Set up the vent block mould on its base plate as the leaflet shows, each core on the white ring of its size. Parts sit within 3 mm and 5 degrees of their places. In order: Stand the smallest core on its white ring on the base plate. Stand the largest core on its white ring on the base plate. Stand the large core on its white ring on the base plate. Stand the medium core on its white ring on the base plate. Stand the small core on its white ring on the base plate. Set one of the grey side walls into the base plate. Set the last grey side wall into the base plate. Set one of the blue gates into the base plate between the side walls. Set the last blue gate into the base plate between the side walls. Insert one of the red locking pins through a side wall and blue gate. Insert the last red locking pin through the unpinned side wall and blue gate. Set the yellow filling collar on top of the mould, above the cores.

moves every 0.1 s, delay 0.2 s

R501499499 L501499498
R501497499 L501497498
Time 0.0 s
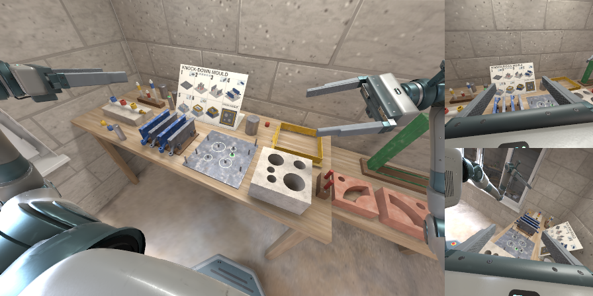C546 R559554337406531517509473596128e636596270 L423539360557523579582488444128e361603297 E521546

R501492499e499493501 L501492498e500493500
R500484498e499485500 L500484499e500485500
R500475498e500477500 L500475499e500476500
R500468498e500470502 L500467498e498468501
R501465498e500467503 L501464498e497464502
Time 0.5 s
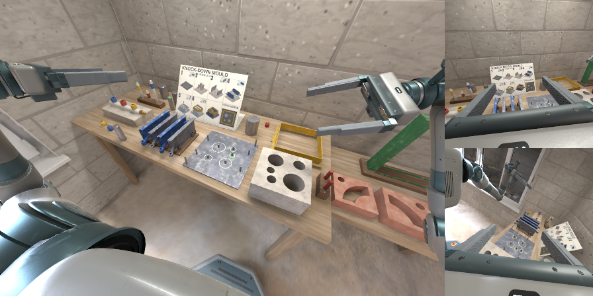C546 R560554337406531517509474596128e636596270 L423538360557523579582487444128e361603297 E521546

R501466499e500468502 L501465498e498466502
R501469499e500470501 L501468499e499469501
R500471499e499472501 L501470498e500471500
R500471498e499472500 L501471498e500472500
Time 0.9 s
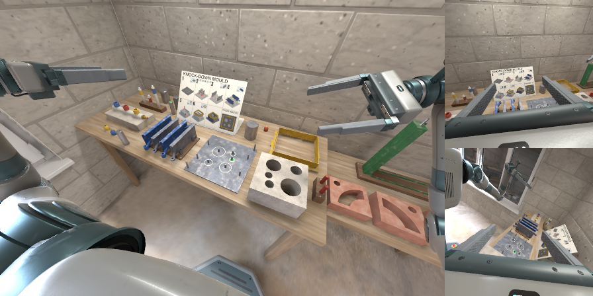C546 R560553337406531517509474596128e636595271 L423537360557523579582487444128e360601298 E521546

R500471498e499472500 L501471498e500472500
R501471498e500472500 L500471498e500472500
R501472498e499473500 L500472499e501473500
R501472498e499473500 L500471499e501473500
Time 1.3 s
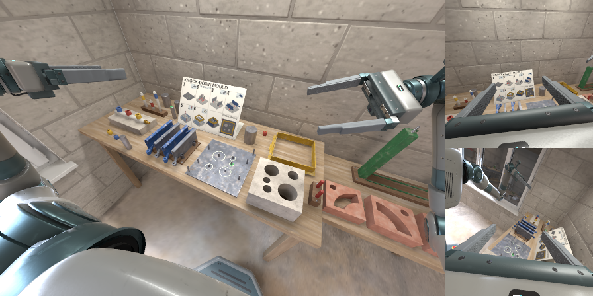C546 R559553337406531517509474596128e636595271 L423537360557523579582487444128e360601298 E521546

R501474498e499474499 L501474498e502476499
R500480499e499479498 L501479498e503482498
hold
hold
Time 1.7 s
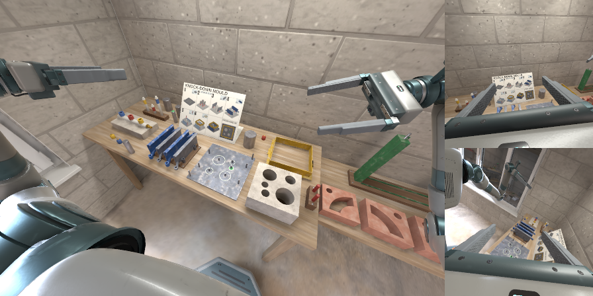C546 R559553337406531517509474596128e636595270 L423537360557523579582487444128e360602298 E521546

hold
hold
R501498498
B500505498
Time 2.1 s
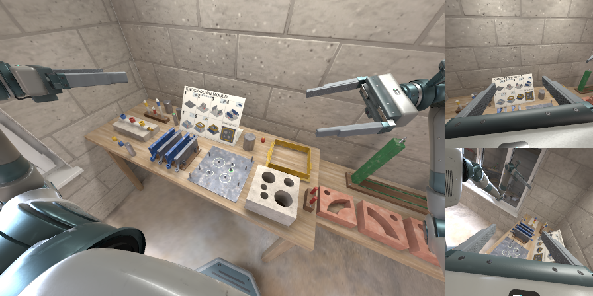C546 R559555337406531517509474596128e636596270 L423539360557523579582487444128e361603297 E521546

B500512494
B500522490
B501530486
B501538483
